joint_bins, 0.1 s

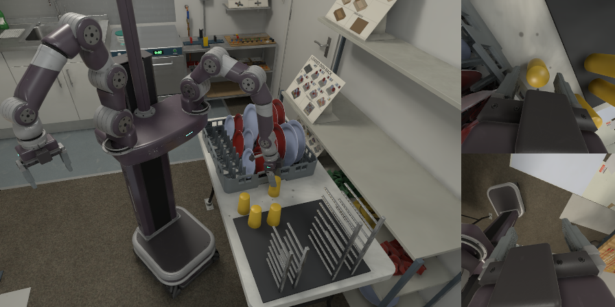R joints 76 -8 14 121 0 52 -76, 127 -446 439, 0 -1 -100, 0 -100 1, 94. L joints 21 38 55 76 2 -6 -1, 442 333 100, 28 11 -96, 37 -93 0, 71. Torso joints 804. Base. Camera 955 -538 1083, -52 56 -65, 72 70 3

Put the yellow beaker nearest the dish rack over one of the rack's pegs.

128 128 128 128 128 128 128 255 128 134 127 123 128 128 128 194 128 128 128 128
